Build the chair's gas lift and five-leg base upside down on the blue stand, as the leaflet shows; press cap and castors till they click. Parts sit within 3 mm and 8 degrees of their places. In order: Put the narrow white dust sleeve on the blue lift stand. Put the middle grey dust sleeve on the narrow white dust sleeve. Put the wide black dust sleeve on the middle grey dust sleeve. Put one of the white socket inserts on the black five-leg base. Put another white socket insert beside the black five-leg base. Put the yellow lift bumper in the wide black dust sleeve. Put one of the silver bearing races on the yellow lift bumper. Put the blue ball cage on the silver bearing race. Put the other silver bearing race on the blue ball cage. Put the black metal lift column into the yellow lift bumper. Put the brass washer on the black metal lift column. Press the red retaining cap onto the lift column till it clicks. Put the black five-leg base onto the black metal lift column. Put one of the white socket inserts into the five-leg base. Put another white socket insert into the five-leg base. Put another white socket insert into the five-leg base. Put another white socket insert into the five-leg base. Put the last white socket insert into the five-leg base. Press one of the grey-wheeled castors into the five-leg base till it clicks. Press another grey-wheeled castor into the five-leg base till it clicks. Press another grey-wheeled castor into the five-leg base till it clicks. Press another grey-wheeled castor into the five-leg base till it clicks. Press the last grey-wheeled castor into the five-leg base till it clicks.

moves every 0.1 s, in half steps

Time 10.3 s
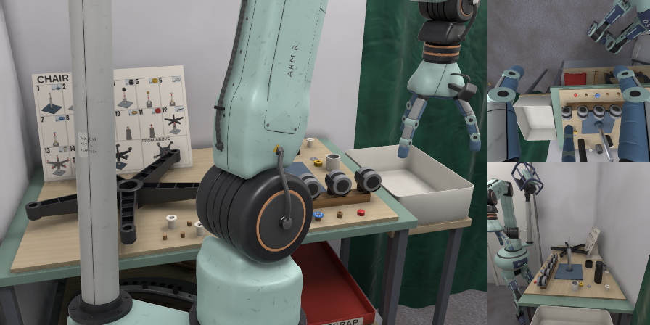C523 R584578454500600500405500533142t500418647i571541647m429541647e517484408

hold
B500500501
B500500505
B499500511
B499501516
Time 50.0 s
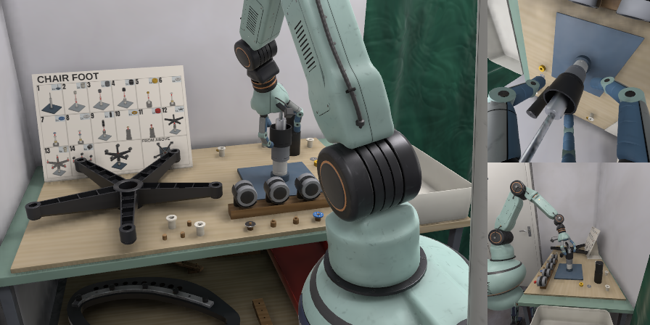C523 R519602534523591535403522508080t500451647i541524646m458524647e517491445

hold
hold
R495482493
R492464488t500506500i495497500m505497500
R496454499499496504500t500512500i490494500m510494500
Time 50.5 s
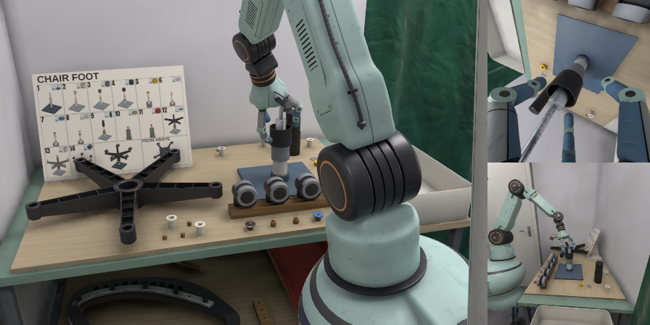C523 R518597533522591535403521507075t500454647i539523646m460523647e518490442

R500452520497494508500t500512500i490494500m510494500
R504454545494492511500t500512500i490494500m511494500
R501460559492488513500t500512500i490494500m511494500
R487474563494486513500t500502499i498499499m503498499
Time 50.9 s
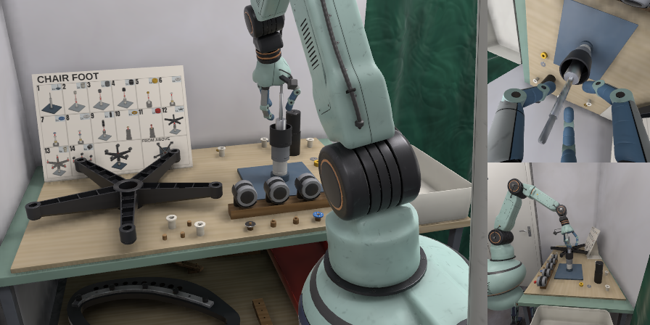C523 R517588543512594532401513499046t500470647i527515646m473516647e521490444

R467490559496488513500t500506498i493496498m507496497
R448510552498488512500t500502500i499500500m502499500
R433528547500488512500t500506499i495497499m506497499
R429544546501488514500t500507499i493496498m508495498
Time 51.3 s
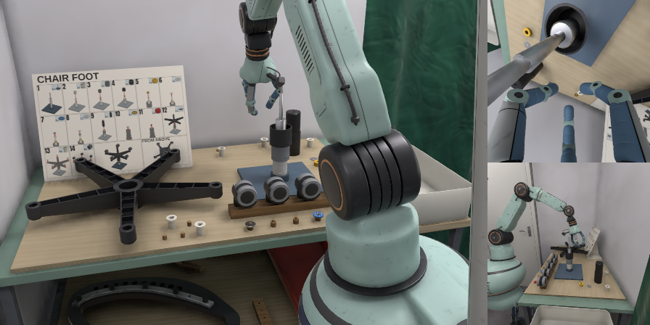C523 R505591555501595530401504490038t500474646i524514645m477514646e519496455

R433552547501486514500t500500501i500500501m500499500
R442558552501484516500t500502500i497498500m503498500
R451564560503484519500t500499500i502501501m499501501
R460568566503482519500t500499500i501501501m498501501
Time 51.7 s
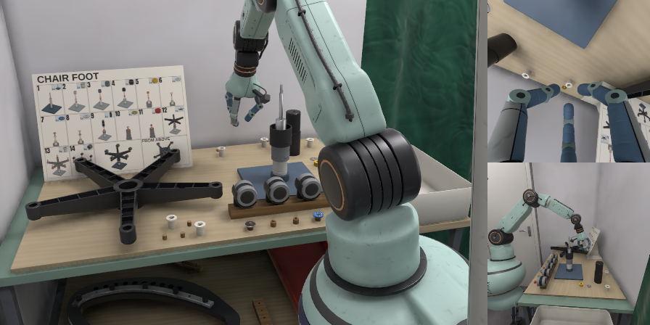C523 R492604567486594530403492478032t500476646i521512645m480512645e516506468

R466570567503482519500t500498501
R471566562505484517500m498501501
R473560558505484517500
R477552549505486515500
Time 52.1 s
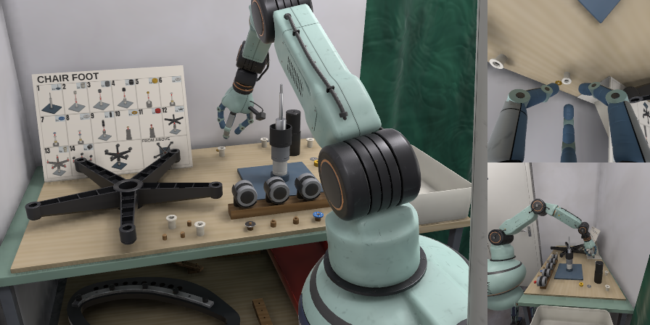C523 R485618580471591529408481466037t500474647i523513646m477513646e517522483

R483546540504490511500
R485538528503494507500
R487530516
R493518507502500502500
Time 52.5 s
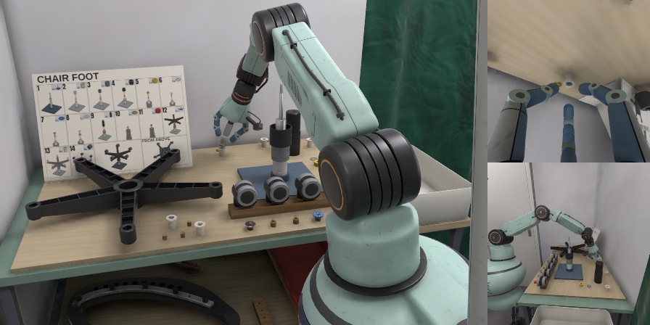C523 R481626585466590529410478462037t500474647i523513646m477513647e517532489

hold
R502500500
hold
R500502500
R495512503
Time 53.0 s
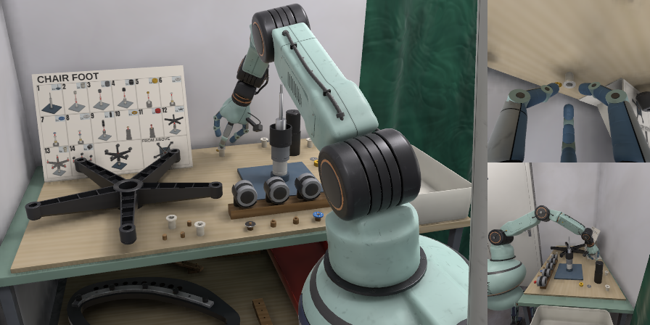C523 R481626585465589529410477462037t500474647i523513646m477513647e517533489

R491520506
R490526508
R490528508
R491526506
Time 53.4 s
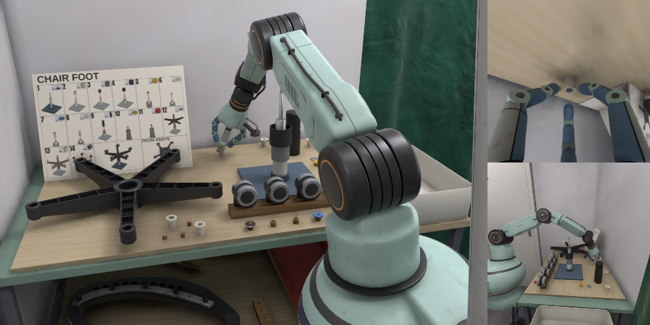C523 R479631587465589529410477462037t500474647i523513646m477513647e516538491

R491522506
R493516505
R495512503
hold
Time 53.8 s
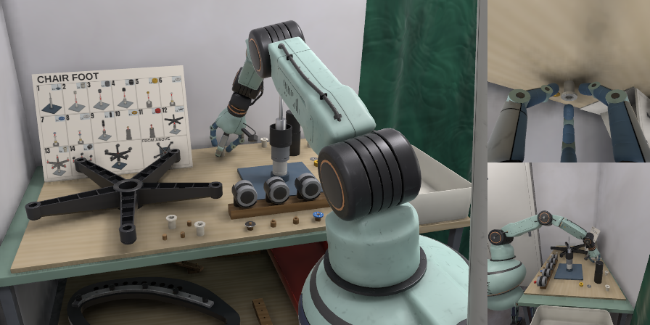C523 R478635588465589529410478462037t500474647i523513646m477513647e515541493

R500502502
Rt500506500i495497500m505497500
Rt500502500i499499500m502499500
Rt500505498i494496498m506497498
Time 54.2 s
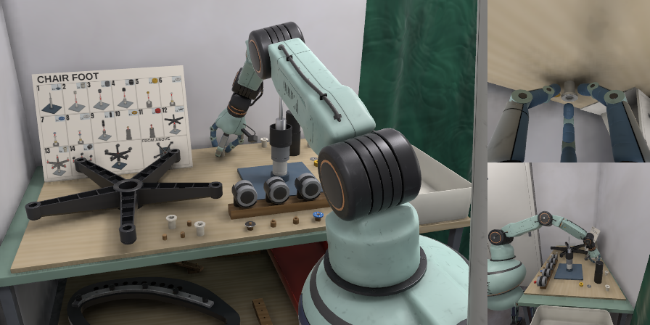C523 R478635588465589529410478462031t500477647i520512647m480511647e515542493

Rt500505500i496497500m504498500
hold
Ri498499501m503499501
Rm502499500
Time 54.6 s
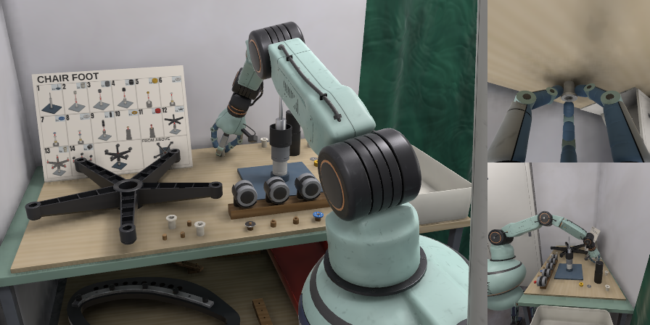C523 R478635588465589529410477462022t500482647i517510647m483510647e515542493

Rt500504498i495497498m505497498
Rt500507497i491495496m508495496
Rt500507497
Rt500505498i494496497m504498498
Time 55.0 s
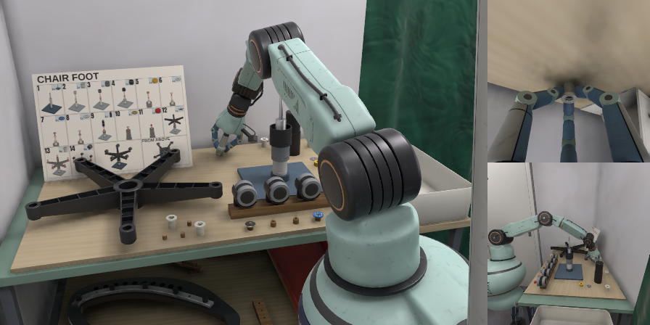C523 R478635588465589529410477462015t500484646i514509646m488507645e515542493

Rt500503499i496496498m501500500
hold
Ri497495498
hold
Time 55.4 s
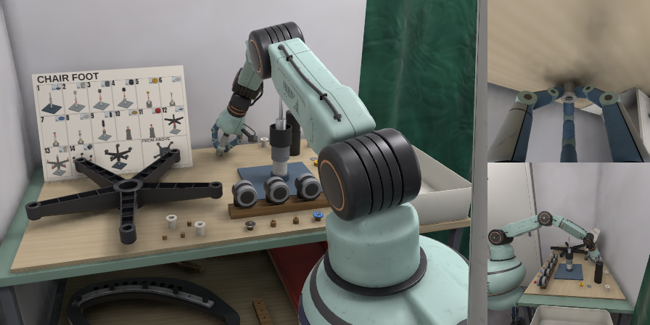C523 R478635588465589529410477462016t500484646i514509646m488507645e515542493

R500498498
R497482493
R495468485
R491470462
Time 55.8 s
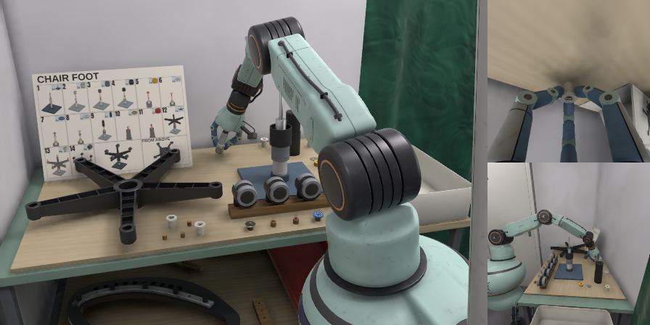C523 R477632586465589529410477462016t500484646i515509646m488507645e515538491

R485482436m502499499
R478488417
R474492406t500505498i495495497m503498498
R473494400i495494497
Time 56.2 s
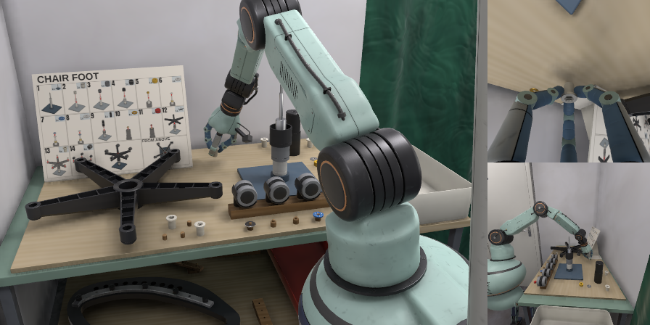C523 R473629569465589530410478462016t500484646i515509646m488507645e511523481

R473494400498500498500t500506497i494494496m504498498
R475498404
R478500411
R481502423i494494497m503498499
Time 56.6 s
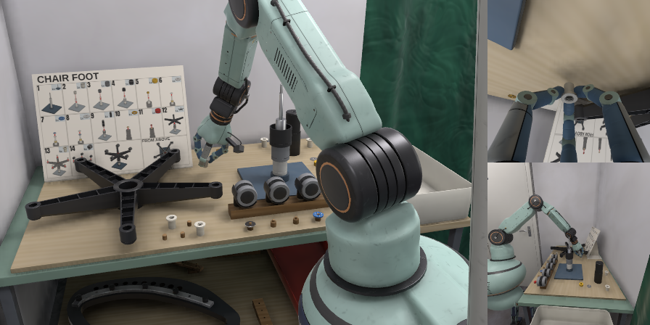C523 R468628548466589530410479462015t500484646i515509646m489507644e506512469

R483506436
R489516459
R496524479t500504499i496495498m500499500
R499518492m499500500
